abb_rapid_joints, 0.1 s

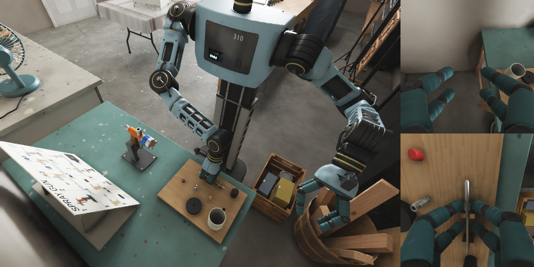R joints 54 -9 -95 68 -132 78 85, 376 126 837, 13 -1 -99, -99 2 -13, 10, tips 19 -13 131, 19 13 131, -19 13 131, -19 -13 131. L joints -36 51 46 128 -115 66 -88, 442 441 1091, 70 -6 -71, -9 -100 0, 39, tips 19 28 131, 19 -27 131, -19 -27 131, -19 27 131. Torso joints 802. Base. Camera 732 281 1559, -56 -34 -75, -56 83 4
T_ROB_R: MoveAbsJ [54.0,-9.3,-95.3,68.1,-131.7,78.0,85.4], vmax, fine, tool0;
T_ROB_R: g_MoveTo 10.0;
T_ROB_R: Set_thumb [18.6,-12.8,131.3];
T_ROB_R: Set_index [18.6,13.4,131.4];
T_ROB_R: Set_middle [-18.6,13.4,131.4];
T_ROB_R: Set_ring [-18.6,-13.3,131.4];
T_ROB_L: MoveAbsJ [-35.7,51.3,46.0,127.7,-115.4,65.5,-87.5], vmax, fine, tool0;
T_ROB_L: g_MoveTo 38.9;
T_ROB_L: Set_thumb [18.6,27.7,131.0];
T_ROB_L: Set_index [18.6,-27.5,131.0];
T_ROB_L: Set_middle [-18.6,-27.3,131.0];
T_ROB_L: Set_ring [-18.6,27.1,130.8];
Set_torso [802.0];
Set_base [0.0,0.0,0.0];

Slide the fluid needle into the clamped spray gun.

T_ROB_R: g_MoveTo 0.0;
T_ROB_R: Set_thumb [18.6,-9.6,130.9];
T_ROB_R: Set_index [18.6,9.3,130.4];
T_ROB_R: Set_middle [-18.6,9.3,130.4];
T_ROB_R: Set_ring [-18.6,-9.2,130.4];
T_ROB_L: g_MoveTo 38.7;
T_ROB_L: Set_index [18.6,-28.0,131.2];
T_ROB_L: Set_middle [-18.6,-27.1,131.0];
T_ROB_L: Set_ring [-18.6,27.3,130.8];
Set_base [-0.1,0.0,0.0];
